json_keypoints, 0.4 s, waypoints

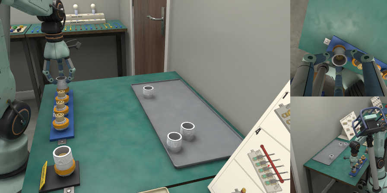R 147 213 78, -1 0 -100, -1 -100 0, 35, tips 0 -23 146, 24 13 147, -22 13 147. Base. Camera 237 -691 444, 23 86 -46, 97 -26 0
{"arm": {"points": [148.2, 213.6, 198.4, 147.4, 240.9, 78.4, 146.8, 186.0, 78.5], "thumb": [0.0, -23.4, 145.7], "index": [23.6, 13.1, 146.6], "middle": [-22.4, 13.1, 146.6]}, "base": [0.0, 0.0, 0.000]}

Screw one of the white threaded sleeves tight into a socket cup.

{"arm": {"points": [147.8, 213.9, 198.1, 135.8, 246.2, 78.1, 157.9, 180.5, 78.1], "thumb": [0.0, -31.4, 145.8], "index": [29.4, 16.6, 146.8], "middle": [-28.0, 16.5, 146.8]}, "base": [-0.1, 0.1, 0.000]}
